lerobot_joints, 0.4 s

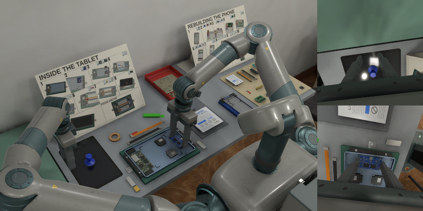R joints 117 24 -114 122 -72 64 -1, 461 -56 28, -4 5 -100, -100 -1 4, 67. L joints 124 54 -123 103 -73 81 -48, 582 373 70, -1 0 -100, 100 0 -1, 50. Torso joints 500. Camera -208 574 1022, 59 -46 -66, -59 -81 3
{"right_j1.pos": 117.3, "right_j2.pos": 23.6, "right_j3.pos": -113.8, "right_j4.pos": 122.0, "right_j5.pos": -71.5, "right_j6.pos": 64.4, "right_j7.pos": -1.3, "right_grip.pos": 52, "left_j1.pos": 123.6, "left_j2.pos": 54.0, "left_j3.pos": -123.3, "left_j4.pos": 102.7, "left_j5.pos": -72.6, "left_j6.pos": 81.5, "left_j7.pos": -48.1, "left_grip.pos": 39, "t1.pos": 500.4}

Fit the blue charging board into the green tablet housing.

{"right_j1.pos": 117.4, "right_j2.pos": 22.7, "right_j3.pos": -114.3, "right_j4.pos": 121.5, "right_j5.pos": -71.4, "right_j6.pos": 65.6, "right_j7.pos": -1.3, "right_grip.pos": 44, "left_j1.pos": 123.6, "left_j2.pos": 54.0, "left_j3.pos": -123.3, "left_j4.pos": 102.7, "left_j5.pos": -72.6, "left_j6.pos": 81.5, "left_j7.pos": -48.2, "left_grip.pos": 39, "t1.pos": 500.4}
